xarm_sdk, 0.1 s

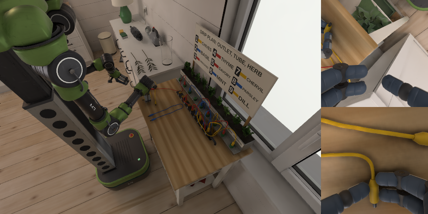R 374 56 760, -6 1 -100, -6 -100 -1, 8, tips 0 -14 128, 12 10 130, -12 12 131. L 270 211 840, 45 -21 -87, -52 73 -44, 17, tips 0 18 130, 12 -17 130, -12 -17 130. Base. Camera 244 -739 1608, 18 62 -77, 92 -38 -9
right.set_servo_cartesian([374.2, 56.3, 759.9, -179.7, 3.7, -3.6])
right.set_gripper_position(56)
right.move_thumb(0.0, -14.4, 128.4)
right.move_index(11.5, 10.0, 130.4)
right.move_middle(-11.5, 12.1, 130.6)
left.set_servo_cartesian([270.3, 210.6, 839.6, -152.9, 12.4, -138.3])
left.set_gripper_position(117)
left.move_thumb(0.0, 17.7, 129.5)
left.move_index(11.5, -16.8, 130.4)
left.move_middle(-11.5, -16.8, 130.4)
base.move(0.0, 0.0, 0.0)

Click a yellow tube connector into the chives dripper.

right.set_servo_cartesian([373.5, 55.2, 755.7, -180.0, 4.0, -3.6])
right.set_gripper_position(0)
right.move_thumb(0.0, -4.4, 123.4)
right.move_index(11.5, 4.0, 127.5)
right.move_middle(-11.5, 3.1, 126.6)
left.set_servo_cartesian([270.6, 210.5, 839.7, -153.0, 12.3, -138.3])
left.set_gripper_position(119)
left.move_thumb(0.0, 18.0, 129.0)
left.move_index(11.5, -16.9, 130.3)
left.move_middle(-11.5, -16.9, 130.3)
base.move(0.0, -0.3, 0.0)
